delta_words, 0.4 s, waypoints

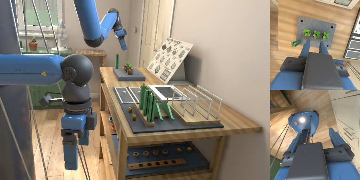R -125 348 466, 0 100 0, -5 0 -100, 94. L -59 198 1413, 37 93 10, 25 1 -97, 34. Base. Camera 393, 3 33 94, 100 -8 0

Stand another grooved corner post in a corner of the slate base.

R right 0 L right 71 up 2 near 125 tipright 2 B500500500
